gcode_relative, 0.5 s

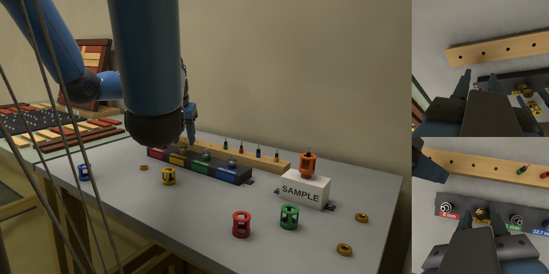R 464 65 928, 32 12 -94, 35 -94 0, 43. L 541 183 928, 0 0 -100, -34 -94 0, 43. Base. Camera -171 -516 1203, 75 59 -30, 61 -79 0

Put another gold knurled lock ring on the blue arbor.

T1 G91 G1 X-12.9 Y-24.9 Z22.4 A-6.9 B17.6 C-1.6 S42.7
